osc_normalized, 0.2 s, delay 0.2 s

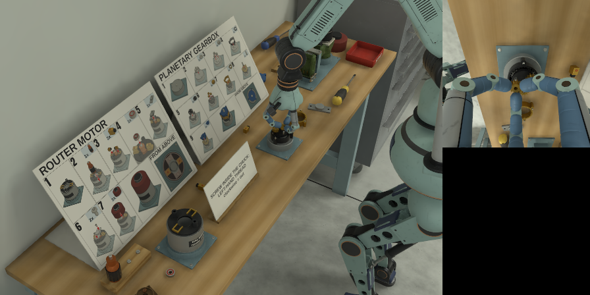R 338 238 82, -1 0 -100, 86 -50 0, 14, tips 0 -16 133, 13 7 133, -13 7 132. Base. Camera -172 1388 1086, 40 -64 -66, -84 -54 0

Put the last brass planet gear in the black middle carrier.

[-0.002, 0.001, -0.030, 0.013, 0.006, 0.001, 1.00, 0.000, 0.000, 0.000, 0.000, 0.000, 0.000, 0.000, 0.000, 0.000, 0.000, 0.000, 0.000]
